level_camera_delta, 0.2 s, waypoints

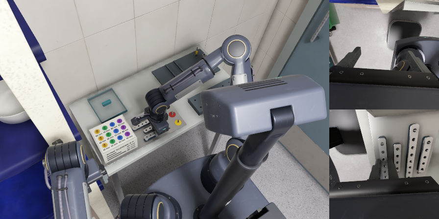R 5 1046 567, 0 100 0, -52 -1 85, 15. L -195 821 252, 0 100 0, 86 0 52, 110. Base. Camera 1944, 3 84 54, 100 -4 0

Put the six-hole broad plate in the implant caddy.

R500511500499500500485 L501500500500500500500 B500500500
